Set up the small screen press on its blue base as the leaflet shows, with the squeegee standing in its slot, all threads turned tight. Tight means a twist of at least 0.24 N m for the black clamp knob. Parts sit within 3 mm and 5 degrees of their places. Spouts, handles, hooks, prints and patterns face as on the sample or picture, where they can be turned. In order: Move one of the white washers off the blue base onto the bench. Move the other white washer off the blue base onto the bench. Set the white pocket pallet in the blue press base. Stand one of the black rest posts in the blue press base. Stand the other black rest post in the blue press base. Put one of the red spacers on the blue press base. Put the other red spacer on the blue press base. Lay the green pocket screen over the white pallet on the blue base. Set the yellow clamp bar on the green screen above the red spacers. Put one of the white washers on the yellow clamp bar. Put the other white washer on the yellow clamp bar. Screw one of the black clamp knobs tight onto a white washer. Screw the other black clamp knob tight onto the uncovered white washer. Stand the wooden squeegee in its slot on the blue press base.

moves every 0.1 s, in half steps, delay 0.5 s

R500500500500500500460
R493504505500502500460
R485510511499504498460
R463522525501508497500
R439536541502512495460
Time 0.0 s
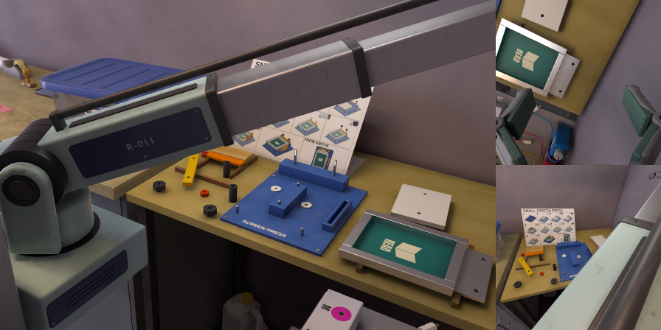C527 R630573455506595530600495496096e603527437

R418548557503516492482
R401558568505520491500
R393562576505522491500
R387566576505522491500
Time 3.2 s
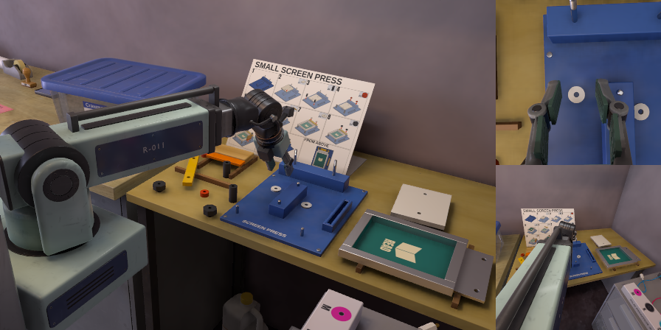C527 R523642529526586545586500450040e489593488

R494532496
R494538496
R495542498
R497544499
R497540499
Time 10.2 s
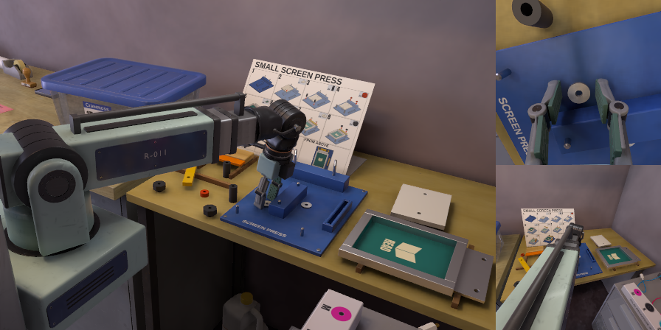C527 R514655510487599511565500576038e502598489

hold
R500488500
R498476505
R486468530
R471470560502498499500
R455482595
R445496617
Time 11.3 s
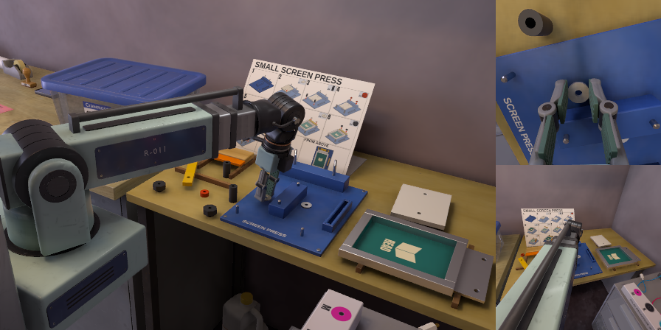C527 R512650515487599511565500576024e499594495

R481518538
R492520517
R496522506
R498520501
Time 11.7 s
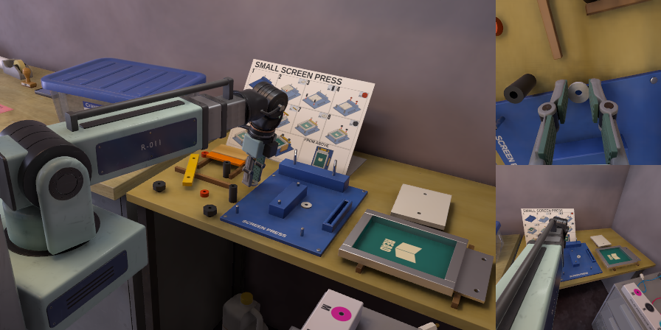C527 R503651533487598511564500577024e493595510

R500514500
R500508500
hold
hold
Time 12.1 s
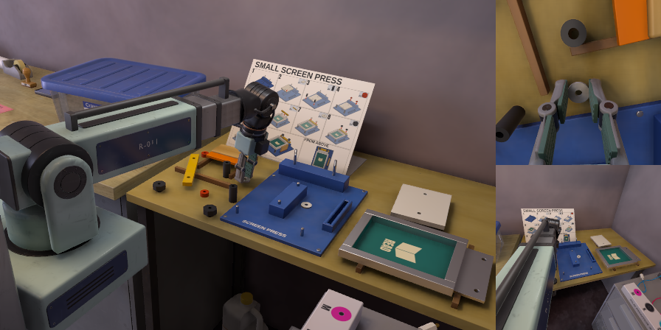C527 R500655540486598512564500577024e491598514

hold
R500500500500502500511
hold
hold
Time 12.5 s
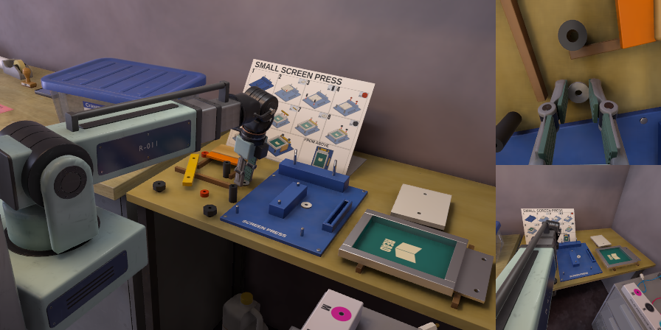C527 R500657540486598512564500577024e491600514

hold
hold
hold
R500488500
R502474499500496500505
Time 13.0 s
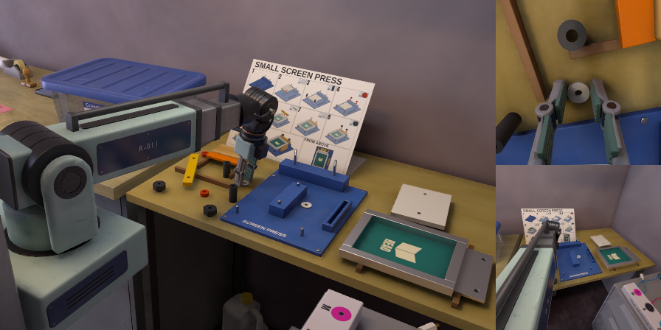C527 R500657540486598512565500576035e491600514

R510456493502478495500
R520446485503454488500
R533450475504424479500
R542460467502402473500
R549472462498386470500
R553480460495378472500
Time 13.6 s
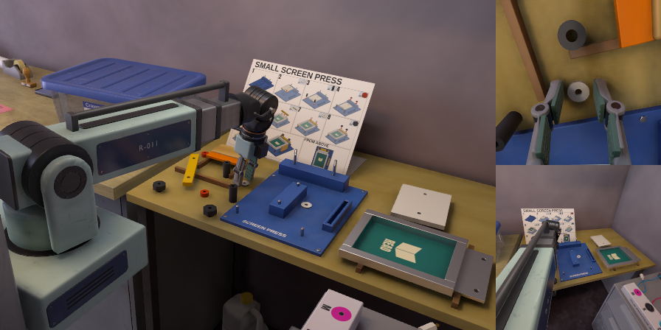C527 R500655540486598512564500577036e491597514

R553484460490374472500
R555488460489374474500
R555490460485374476500
R554492458482374477500
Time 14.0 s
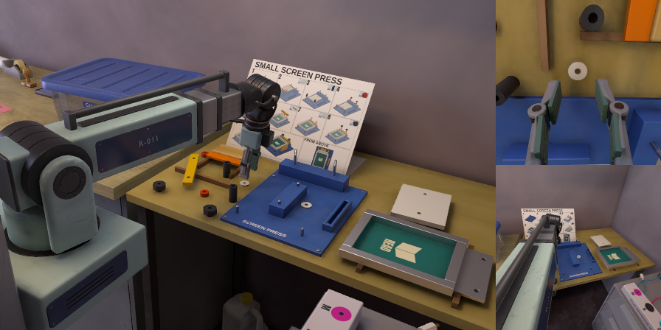C527 R504648537492599510536494593040e492592512

R553494460478374479500
R553494460475374482500
R555494460470374485500
R554494458467374488500
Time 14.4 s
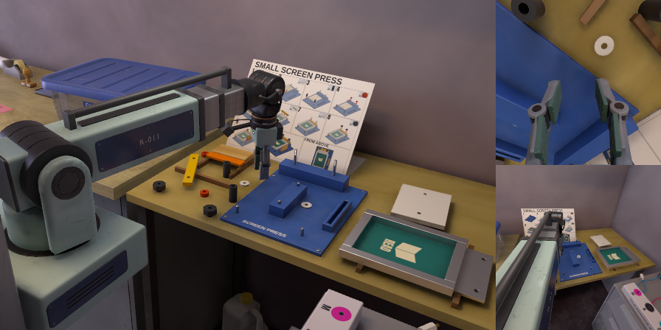C527 R514645530504600504462498593040e494589509

R552496458461376490500
R553496460460376493500
R553496460456378495500
R553494460454380498500
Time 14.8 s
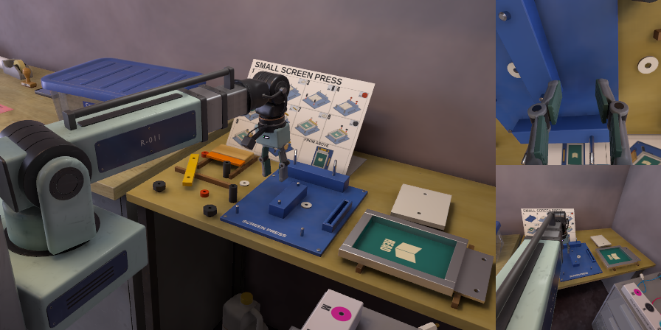C527 R522644523514599498413513548040e496588506

R549494462452386501500
R544496466456398503500
R534498473463418505500
R526498478473442503500
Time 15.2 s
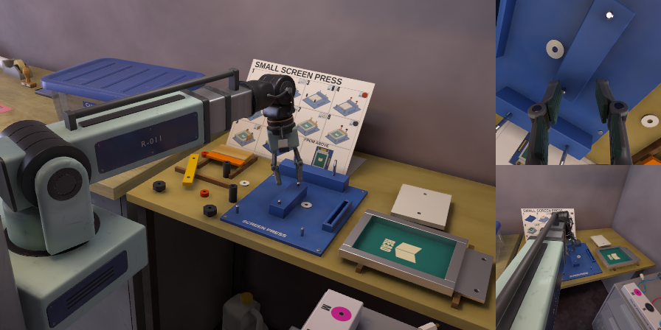C527 R530643517523597491404520480040e499589505

R514498487484466503500
hold
hold
hold
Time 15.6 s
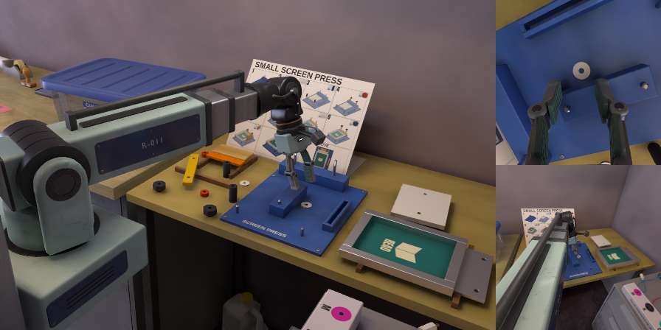C527 R537642511529594484429510430040e502589504

hold
R500508500
R500520500
R500536500
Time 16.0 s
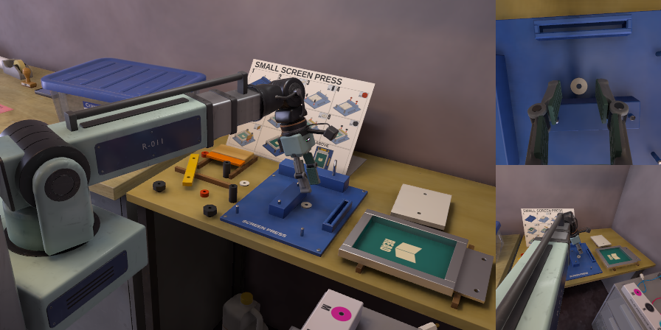C527 R540642509532593481449500414040e503590503

R500550500
R500552500
R501548502
R500538500
R500530500
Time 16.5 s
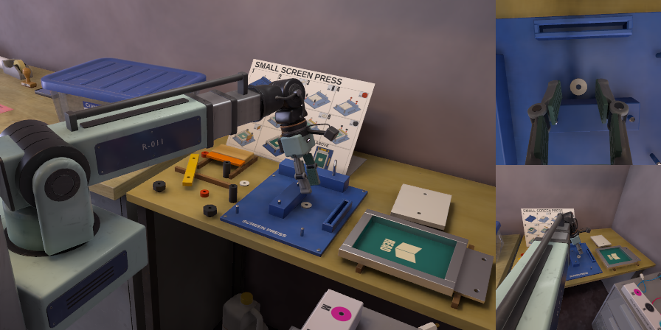C527 R540643509532593481450500414040e503592503

hold
R500510500
hold
R500502500500500500460
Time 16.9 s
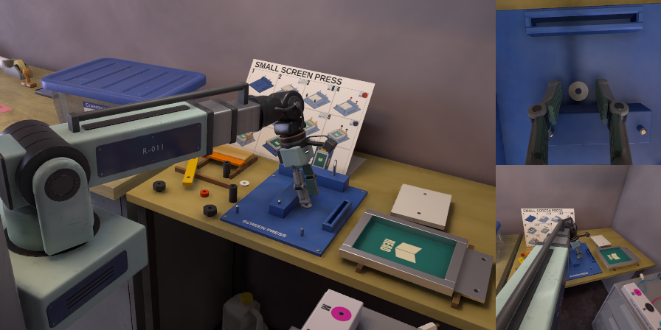C527 R541651509532593481450500414040e503598504

hold
hold
hold
hold
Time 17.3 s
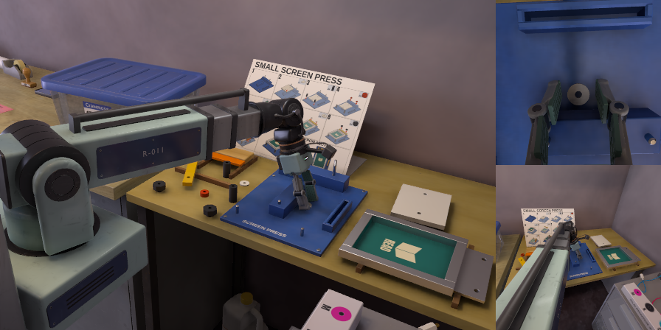C527 R541654509532593481450500414040e503600503

hold
hold
hold
R500490500
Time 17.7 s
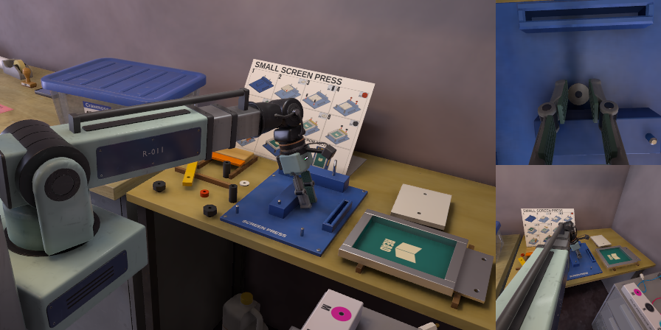C527 R540654509532593481450500414024e503600503

R504476500
R529458501501500497500
R556448500
R594456501502500495500
R623470502502502495500
R640488502
R644504502500500496500
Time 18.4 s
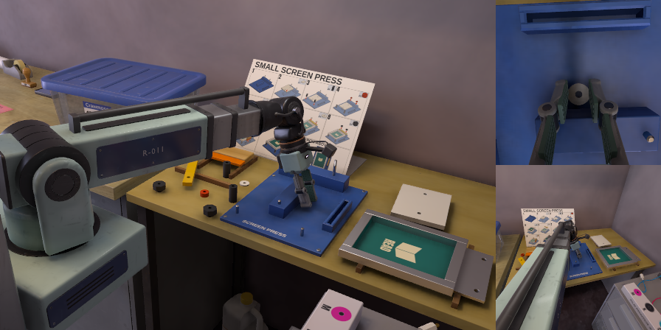C527 R541651509532593481450500414024e504598504

R634524499497498499500
R617540500496498500500
R589542499496498502500
R561536500496500502500
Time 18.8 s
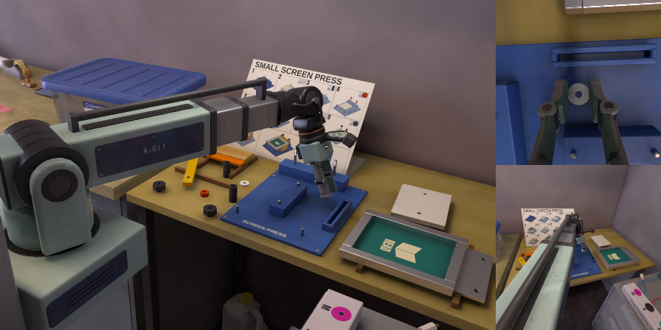C527 R558646509534592482449502414024e518593505

R532528499
R515524500
R504522500
R502520499
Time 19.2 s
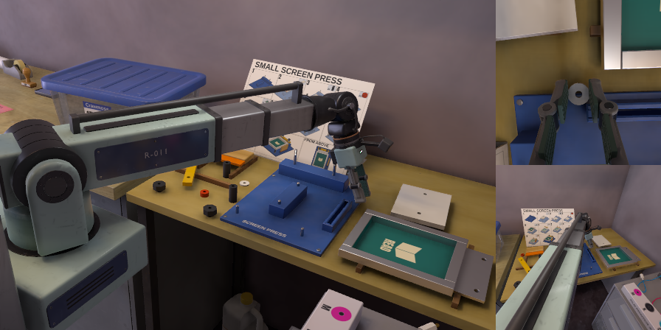C527 R576649509534592481450501414024e533596506

R500516500
hold
hold
hold
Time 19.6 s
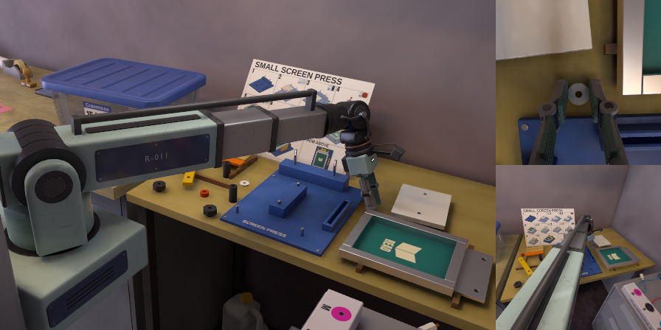C527 R582655509534592480450500414024e541601507

hold
R500500500500500500511
hold
hold
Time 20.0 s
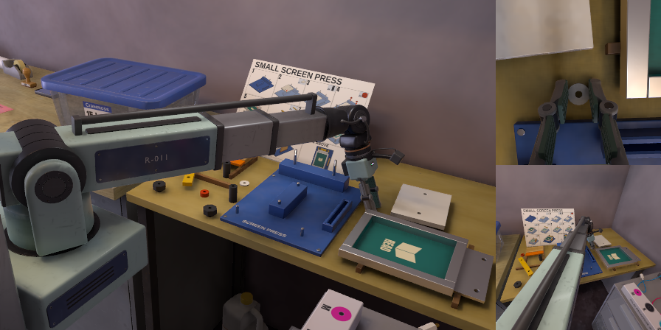C527 R582656509534592480450500414024e541603507

hold
hold
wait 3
R500488500
R502474499
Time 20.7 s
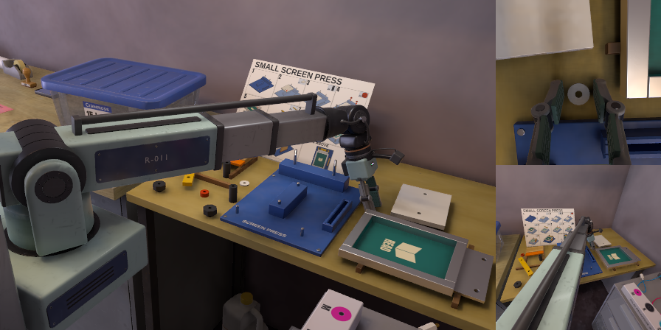C527 R582656509534592480450500414035e541603507

R516452491502500490500
R532434478505500481500
R561432459508500462500
R586440442510500448496
R597452433510498441500
R596460433509496444500
R577470446505496456500
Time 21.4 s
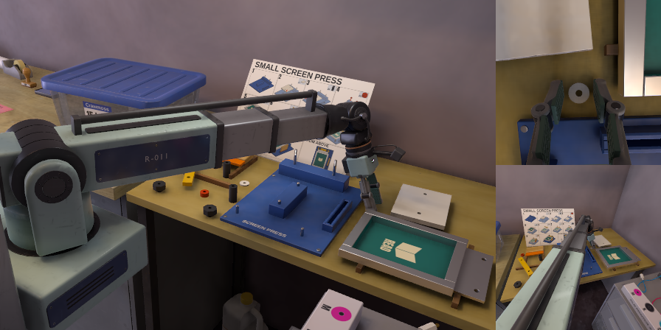C527 R583652509536591480450501414035e541598506

R555480461504496468500
R533490480
hold
R505498496500500496500
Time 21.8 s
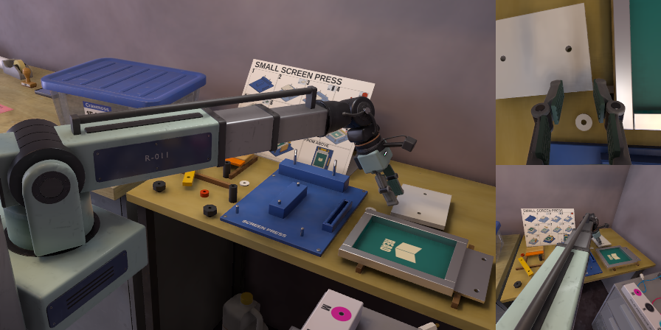C527 R595643500558580485452518414031e540597495

hold
hold
hold
R501510502
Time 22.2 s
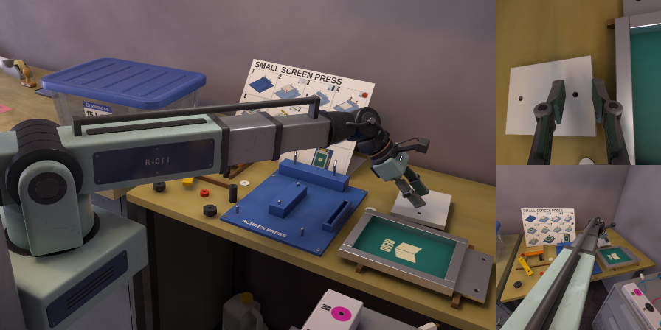C527 R604640494571570488458528414031e541599490

R503522501
R503542501
R503554501
R503556501
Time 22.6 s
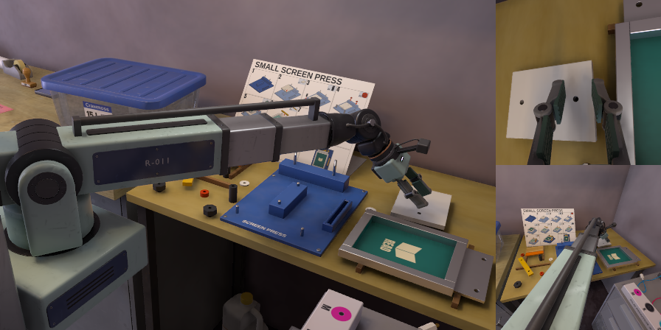C527 R604640494572569488458528414031e541599490

R503548501
R501536502
R500526500
hold
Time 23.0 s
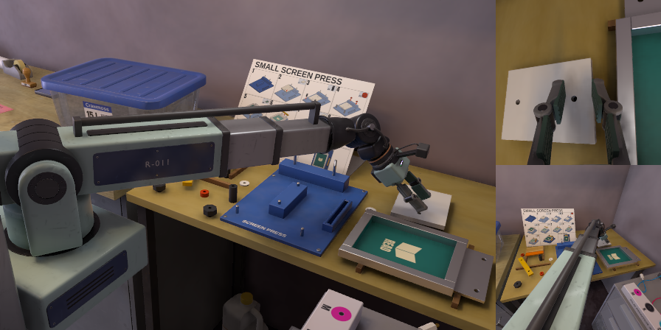C527 R604644494572569488458528414031e541604490

R500508500
hold
R500502500501500502469
hold
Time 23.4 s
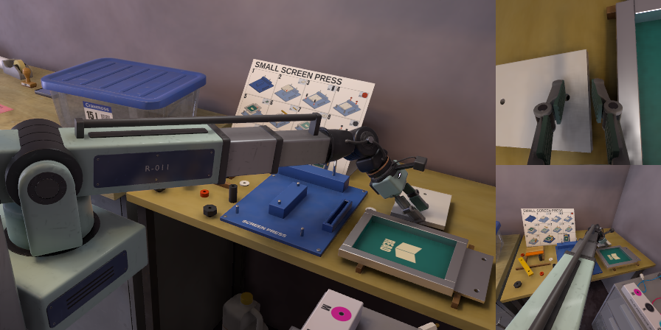C527 R605651494572569488458528414031e542608490

hold
hold
hold
hold
hold
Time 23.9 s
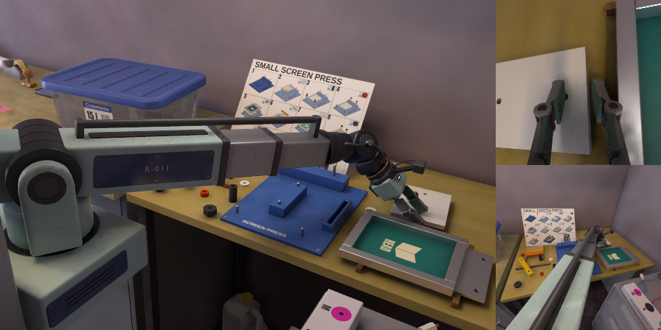C527 R605652494572569488458529414031e542610490

hold
R500492500
R499480498
R496456491
R490434482
